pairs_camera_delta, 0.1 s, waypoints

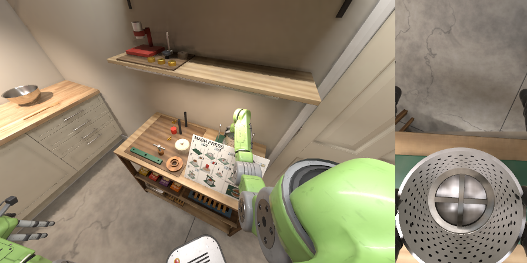R 263 27 926, 11 42 90, 94 24 -23, 111, tips 19 -65 148, 18 62 147, -18 62 147, -18 -64 147. L -642 354 495, -16 50 85, 97 24 4, 126, tips 18 74 147, 18 -74 147, -18 -74 147, -18 74 147. Base. Head -21 46. Camera 1679, 0 -69 -72

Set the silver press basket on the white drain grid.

R: position x=+1 y=+2 z=+1 rotation rx=+0.5 ry=-0.2 rz=-0.3 grip=-15 thumb thumb_x=-1 thumb_y=+33 thumb_z=+2 index index_x=+2 index_y=-53 index_z=-4 middle middle_x=+2 middle_y=-54 middle_z=-4 ring ring_x=+2 ring_y=+56 ring_z=-4 | L: position x=-1 y=+0 z=+0 rotation rx=+0.1 ry=+0.0 rz=+0.0 | base forward=+0 left=+0 turn_left=-0.1
